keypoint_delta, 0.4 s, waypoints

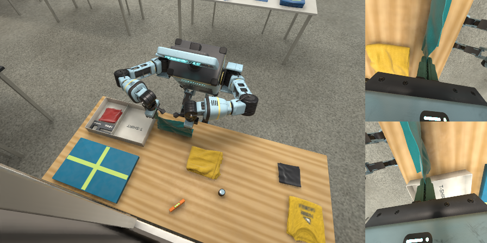R -190 960 655, 6 99 9, -32 10 -94, 2. L 32 961 581, 2 99 10, 32 -10 94, 2. Base. Camera 1136, -2 84 54, 100 2 0

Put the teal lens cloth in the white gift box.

R479549436497501494500499502 L478550437498500493501499501 B500500500
